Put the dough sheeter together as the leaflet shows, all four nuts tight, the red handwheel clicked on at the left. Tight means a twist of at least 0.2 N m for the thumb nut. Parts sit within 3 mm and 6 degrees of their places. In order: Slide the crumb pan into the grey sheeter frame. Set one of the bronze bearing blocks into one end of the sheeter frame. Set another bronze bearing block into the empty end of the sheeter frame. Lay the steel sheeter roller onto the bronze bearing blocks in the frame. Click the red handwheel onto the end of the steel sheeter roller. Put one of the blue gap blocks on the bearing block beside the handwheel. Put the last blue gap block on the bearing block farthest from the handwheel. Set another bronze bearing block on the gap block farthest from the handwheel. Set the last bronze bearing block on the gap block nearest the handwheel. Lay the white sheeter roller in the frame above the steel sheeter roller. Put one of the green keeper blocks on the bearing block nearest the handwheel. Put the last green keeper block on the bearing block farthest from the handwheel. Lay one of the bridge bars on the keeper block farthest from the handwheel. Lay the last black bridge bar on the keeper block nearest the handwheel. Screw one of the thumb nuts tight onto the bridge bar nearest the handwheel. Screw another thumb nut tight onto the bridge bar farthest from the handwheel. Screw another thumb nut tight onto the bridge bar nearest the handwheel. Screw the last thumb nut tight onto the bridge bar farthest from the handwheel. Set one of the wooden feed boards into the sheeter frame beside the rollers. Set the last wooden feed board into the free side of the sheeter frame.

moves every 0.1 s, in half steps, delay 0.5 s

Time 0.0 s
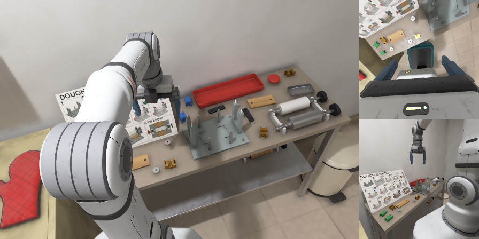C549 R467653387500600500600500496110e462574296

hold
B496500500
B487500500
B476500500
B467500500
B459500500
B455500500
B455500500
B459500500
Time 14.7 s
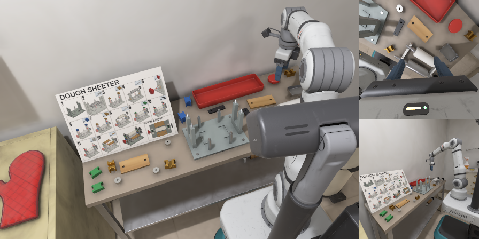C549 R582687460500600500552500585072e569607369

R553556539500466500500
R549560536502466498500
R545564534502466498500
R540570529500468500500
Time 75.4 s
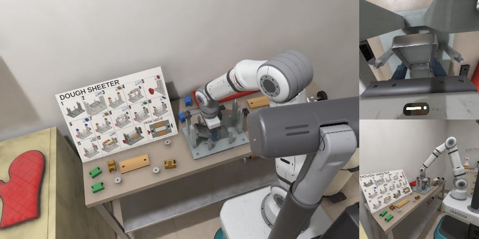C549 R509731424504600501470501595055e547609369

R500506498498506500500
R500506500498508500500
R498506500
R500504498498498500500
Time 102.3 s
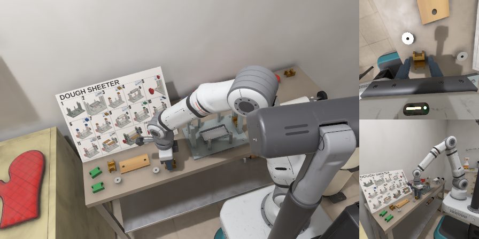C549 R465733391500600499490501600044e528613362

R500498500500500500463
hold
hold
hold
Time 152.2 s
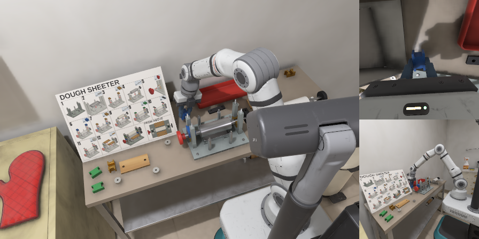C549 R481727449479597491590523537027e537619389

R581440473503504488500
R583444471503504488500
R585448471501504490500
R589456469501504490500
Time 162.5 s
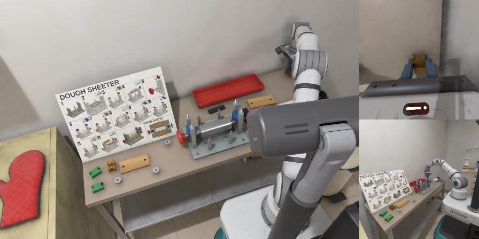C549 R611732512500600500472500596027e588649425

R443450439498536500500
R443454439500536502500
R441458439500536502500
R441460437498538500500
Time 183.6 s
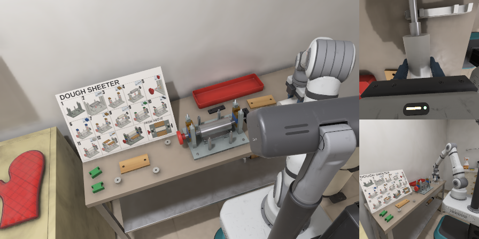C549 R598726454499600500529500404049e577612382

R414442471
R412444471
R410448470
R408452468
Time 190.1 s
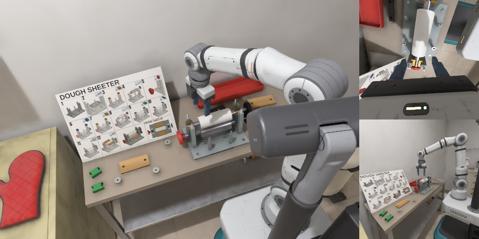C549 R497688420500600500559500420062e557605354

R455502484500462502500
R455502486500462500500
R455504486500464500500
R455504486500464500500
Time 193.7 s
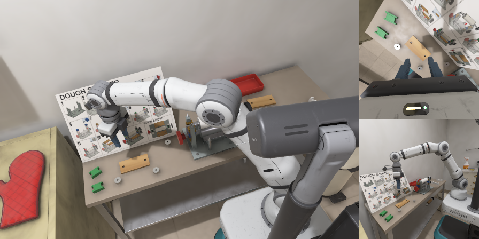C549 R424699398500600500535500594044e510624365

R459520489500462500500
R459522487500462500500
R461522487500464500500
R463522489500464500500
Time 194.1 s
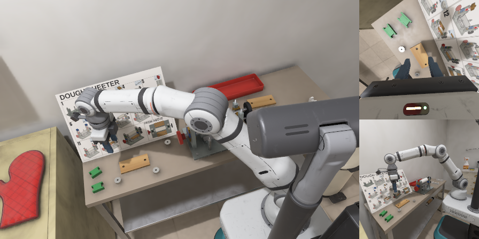C549 R414703395501600500507500600044e502630366

R463526489500462500500
R463528489500462502500
R463530489500464502500
R461540489500468500500
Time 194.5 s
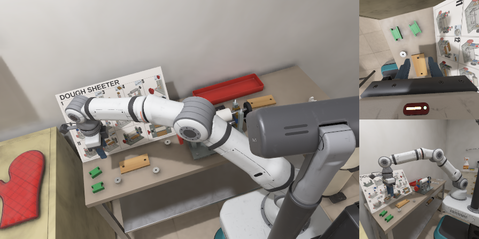C549 R405708392501600500478500598044e495637366

R463550489500474500500
R473548492500486500500
R484538495
R494522498
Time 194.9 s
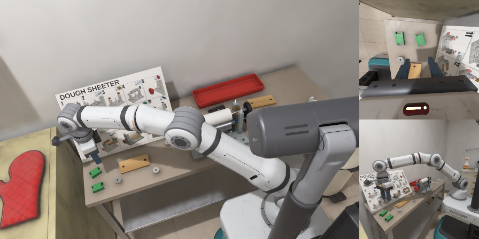C549 R397713390500600500451500587044e487646365

hold
hold
hold
R498516500500498500500
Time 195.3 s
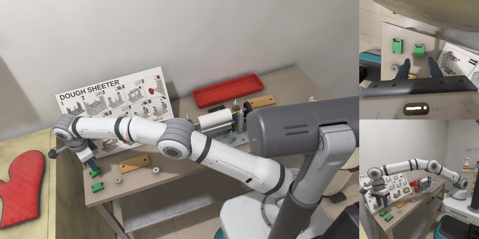C549 R390723388501600500439501579044e480657365

R496532498
R494542498
R496540498
R498534500
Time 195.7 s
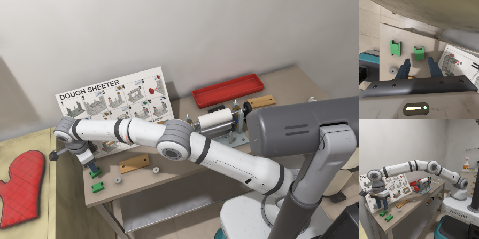C549 R390725387501600500439501579044e480658365

R500524500
R500512500
hold
hold
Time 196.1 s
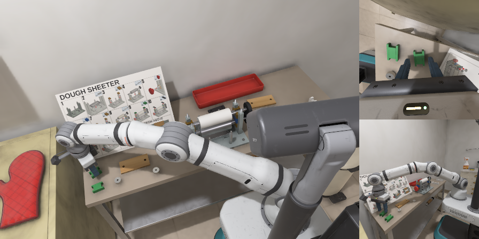C549 R389732387501600500438501578044e479661365

R502500500500500500460
R500500500500500500460
R500498500500500500460
hold
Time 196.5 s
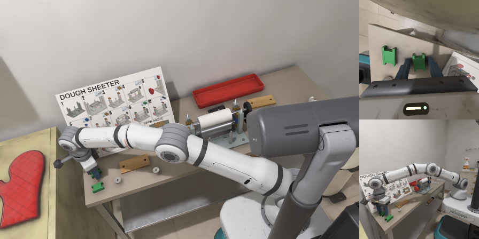C549 R389736387501600500438501578044e478662365

hold
hold
R500500500500500500460
hold
hold
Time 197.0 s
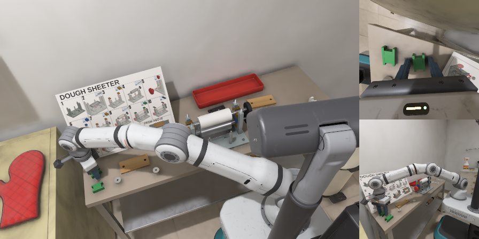C549 R389736387501600500438501578044e478662365

hold
hold
hold
hold
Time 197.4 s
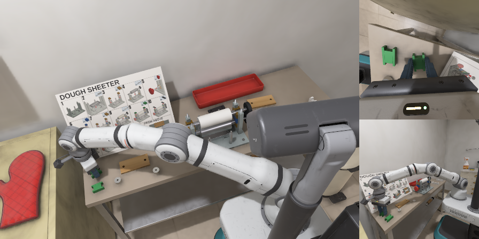C549 R389736387501600500438501578027e478662365

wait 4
R500502500
hold
hold
R502478500
R508454503
R520436506500510502500
R533432509500520500500
R543436512500528500500
R547444514500534500500
R551452516500536500500
R553456518500536498500
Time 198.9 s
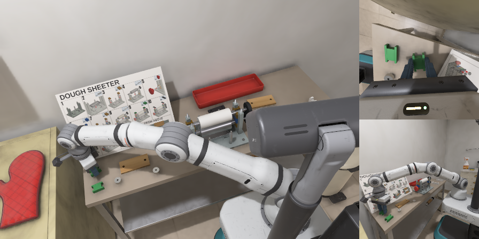C549 R390732387501600500438501578026e479660365

R557458517500536498500
R557460517500536500500
R559462519500536500500
R559464519500536500500
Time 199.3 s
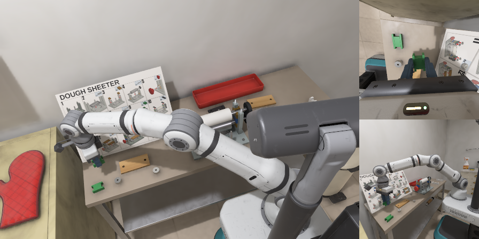C549 R398718390500600500455500589026e487646365

R561468517500536498500
R563468517500536498500
R561470519500536500500
R562470521500536500500
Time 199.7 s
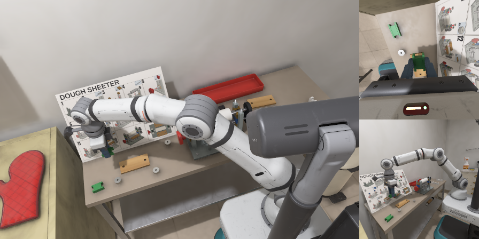C549 R410709393500600500481500598026e498634366

R563472519500536500500
R563474519500536498500
R565476519500536498500
R565478519500536500500
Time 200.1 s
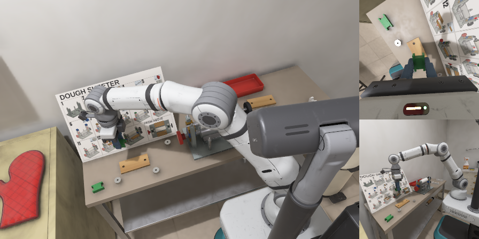C549 R424702397500600500509500600026e509625365

R565478519500536500500
R567480520498536500500
R567484520498536498500
R566484522500534498500
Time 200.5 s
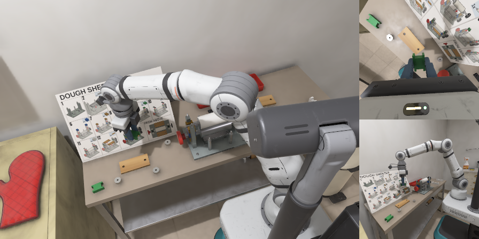C549 R437696402500600500536500593026e520618365

R566486522500536498500
R567490520500536500500
R567494520500536500500
R568498522500536500500
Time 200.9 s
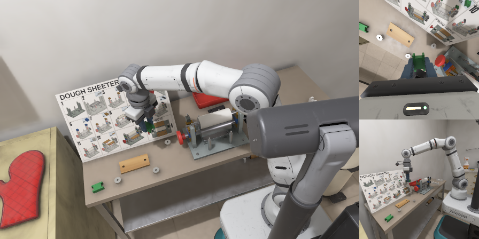C549 R452691406500600500560500580026e531612363

R568504522500536498500
R565514519500534498500
R559532519502526498500
R551546516502518500500
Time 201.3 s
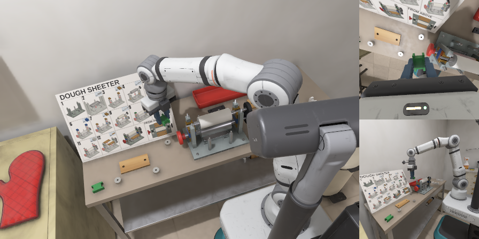C549 R466689411500600499579500561026e541608361

R529546508500510500500
R510538503
R500522500
hold
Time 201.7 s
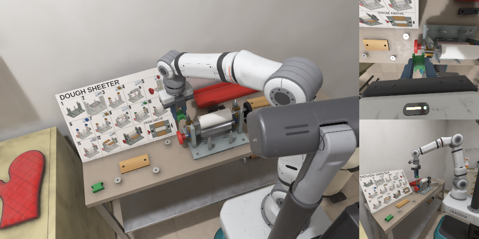C549 R481690415500600499593500537026e549606358

hold
hold
R500500500
R500502502
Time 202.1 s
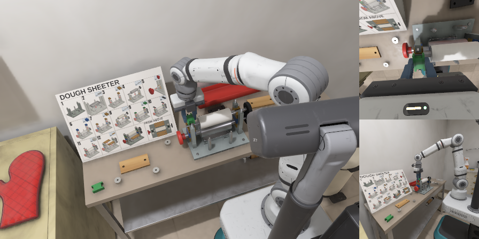C549 R488700417500600500596500529026e550606359

R498506504
R498510504
R500510502
R500510500
R500510500
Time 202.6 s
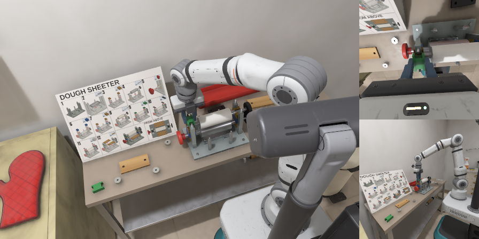C549 R488700417500600500596500529026e551606359

hold
hold
hold
R500504500
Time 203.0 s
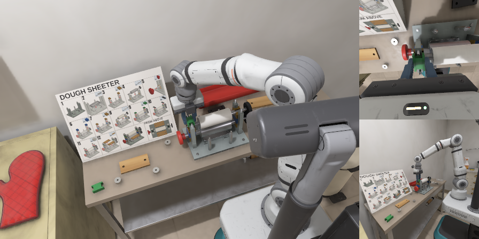C549 R488702418500600500596500529026e550607360

R500510500
R500512500
R500510500
R500506500
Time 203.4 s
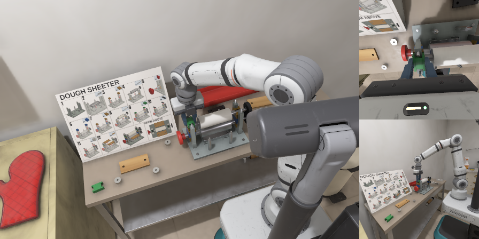C549 R488703418500600500596500529026e549607360

hold
hold
R500500500
hold
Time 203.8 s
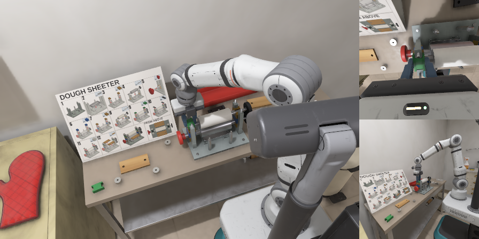C549 R488705418500600500596500529026e549607360

hold
hold
R500500500500500500510
R500500500500500500509
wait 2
R500492500
R498472500
R489452493500496500500
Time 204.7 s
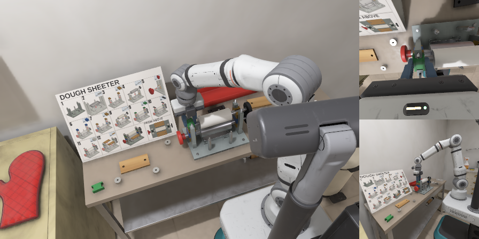C549 R488705418500600500596500529026e549607361

R469442483500488500500
R450446474500480500500
R439460467500470500500
R433476464500466500509
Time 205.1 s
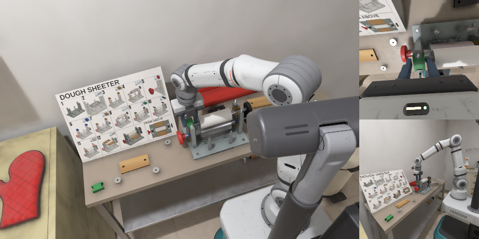C549 R488705418500600500596500529035e549607360

R429488464500464500500
R429494464500464500500
R429500464498464502500
R429504464498464502500
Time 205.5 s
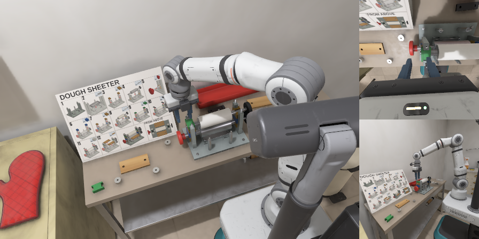C549 R481694415500600500593500537035e549606358

R429506464500464500500
R431508462500464500500
R431512462500464502500
R431516464500466502500
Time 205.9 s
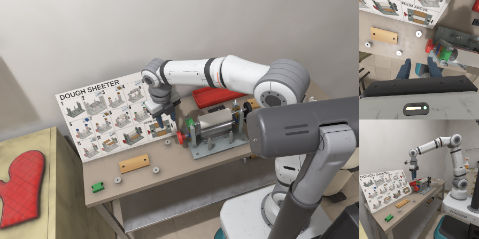C549 R464690406501600500577499563044e540609359

R431516464500466500500
R431518464500464500500
R431522464500464500500
R433524464500464502500
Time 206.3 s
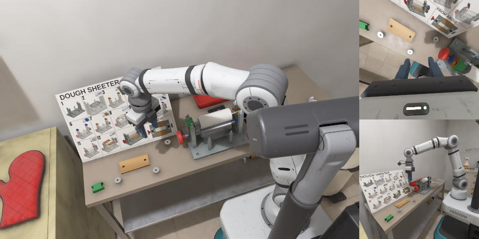C549 R449692398501600500557500582044e529612360

R433526466500464502500
R433526466500464500500
R433530466500464500500
R437534467498464502500
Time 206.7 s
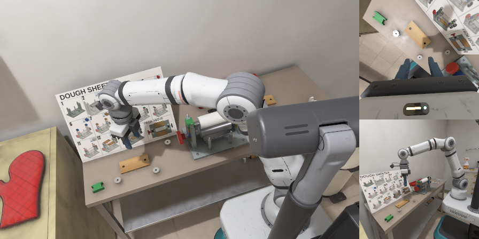C549 R433695390501600500533500594044e517618360

R439536467498466502500
R438540469500466500500
R440546469500464500500
R446550471500466502500
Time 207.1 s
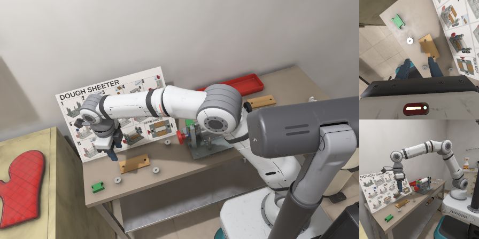C549 R420700383501600500510500600044e508624359

R452558476500472502500
R463560481500478502500
R479552488
R490534495
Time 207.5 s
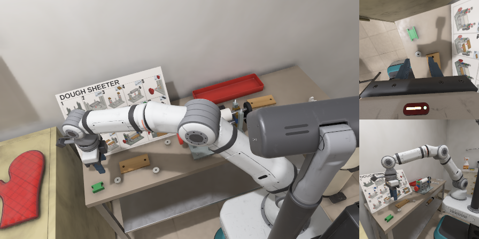C549 R407708376501600500483500599044e496634358

R498514498500500500500
R500504500
hold
hold
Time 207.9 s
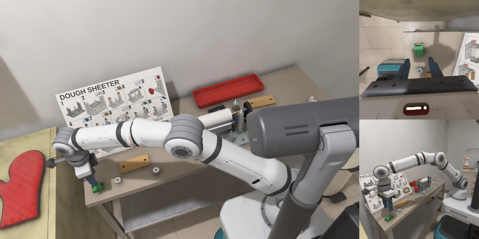C549 R396722370500600500461501592044e485646357

R500516500
R500532502
R500540502
R502538502
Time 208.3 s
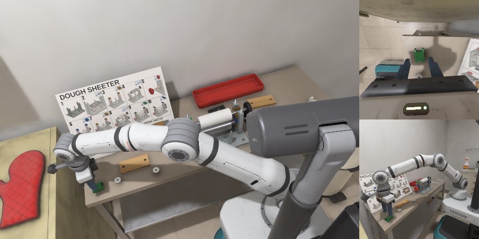C549 R395725370500600500461500592044e485647356

R502532500
R500524500
R500512500500498500500
R500504500
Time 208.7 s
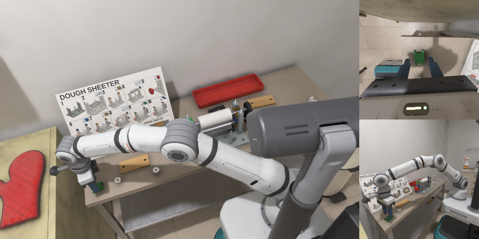C549 R395730370500600500461501592044e484648357

hold
R500498500500500500460
R500498500500500500460
R500498500500500500460
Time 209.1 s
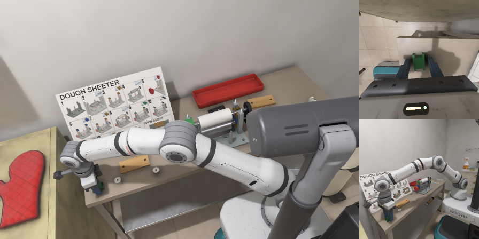C549 R395736370500600500460501592044e483650357

R500500500500500500467
hold
hold
hold
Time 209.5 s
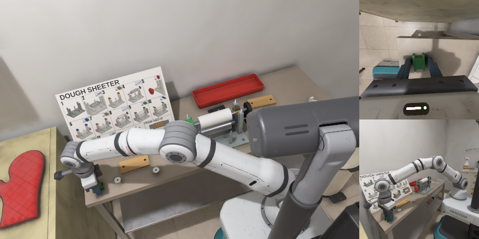C549 R395736370500600500460501592037e483650357

hold
R504476500
R510452503500502500500
R533432515500508500500
R554426525500514500500
R574428532500522500500
R581438535500530500500
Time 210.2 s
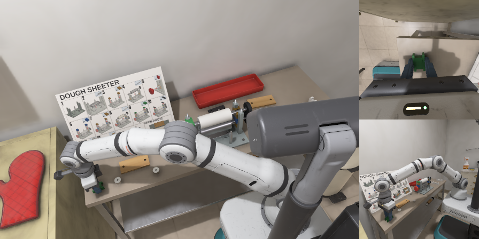C549 R395736370501600500460501592026e483649357

R587448537500534498500
R591452540500536498500
R591456540500536498500
R591458540500534498500
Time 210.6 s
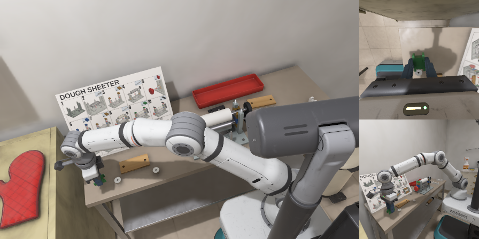C549 R404721374500600500467500594026e494636358

R593462542500534498500
R595464542500536498500
R595466542500536500500
R595468542500536500500
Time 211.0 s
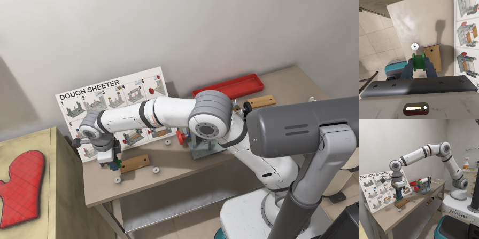C549 R423710383499600500492500600026e511622360

R597472542500534498500
R597474542500534498500
R597474542500536498500
R597474544500536498500
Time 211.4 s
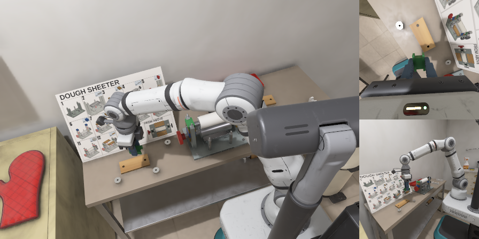C549 R441703390500600500515500599026e524615360

R597478544500534498500
R599480542500534498500
R599482542500536498500
R597484544500536498500
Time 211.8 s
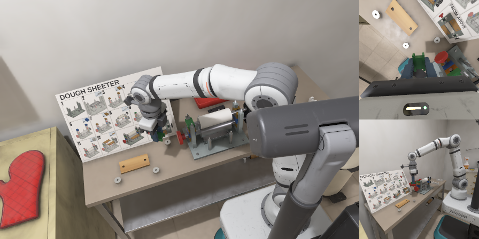C549 R461697399499600500541501591026e540609358

R598486546502534498500
R601488545502534498500
R601492545500534500500
R599498544500536498500
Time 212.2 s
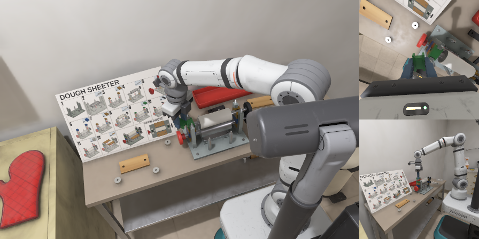C549 R485691410500600499566501575026e556605353

R599506544500536498500
R597514544500532498500
R587530541500522498500
R571546534500514498500
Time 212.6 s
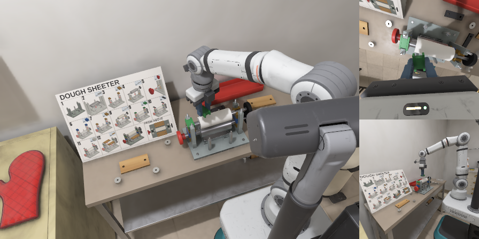C549 R504689418500600500581500558026e562604350

R542548522
R517540509
R504522502
R500508500
